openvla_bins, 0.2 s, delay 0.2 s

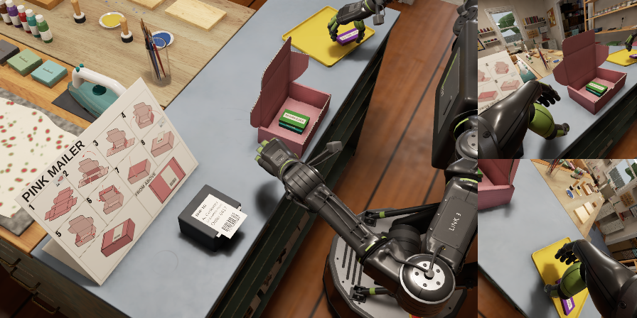R 346 -389 1560, 9 52 85, -96 -18 21, 59, tips 15 10 125, 21 84 125, 4 84 125, -12 84 121, -28 86 109. L 112 0 1214, 17 17 97, 66 72 -24, 52, tips 15 -14 124, 21 -80 126, 4 -81 126, -12 -81 122, -28 -83 109. Base. Camera 1955, -1 -61 -79

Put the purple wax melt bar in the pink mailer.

134 115 145 131 145 152 156 128 128 128 128 128 128 128 128 128 128 128 128 128 128 128 128 128 128 128 128 128 138 128 128 128 128 128 128 128 128 128 128 128 128 128 128 128 128 128 128
